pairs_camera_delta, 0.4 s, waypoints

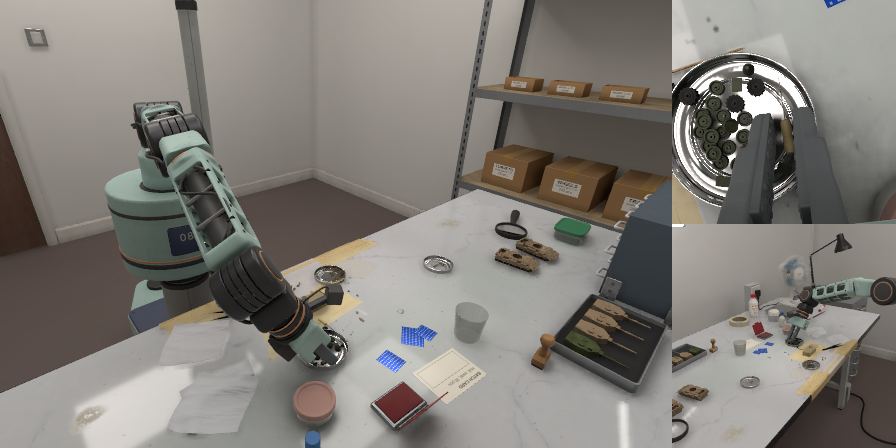R -4 228 634, 48 65 58, 54 29 -79, 11. Camera 484, 2 -90 -44

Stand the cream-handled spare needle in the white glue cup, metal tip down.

position x=+0 y=+2 z=+0 rotation rx=+0.0 ry=+0.1 rz=+0.1 grip=-11
